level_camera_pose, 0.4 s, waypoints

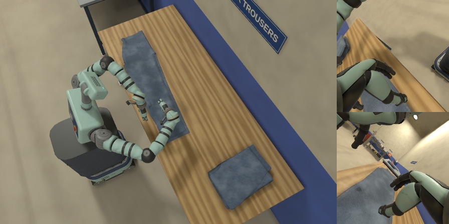R -92 1580 831, -21 88 42, -39 -47 79, 50, tips 13 8 105, 18 70 105, 3 71 105. L -221 1578 767, -17 93 33, -41 -38 83, 50, tips 13 -8 105, 18 -71 105, 3 -71 105. Base. Camera 1710, -2 90 45, 100 3 0
R477895458479588542461453579050t500500500i500500500m500500500 L445895442483593533459462583050t500500500i500500500m500500500 B500500500

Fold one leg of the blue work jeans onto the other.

R477895457479588542461453579050 L445895441483593534459462583051 B545394503
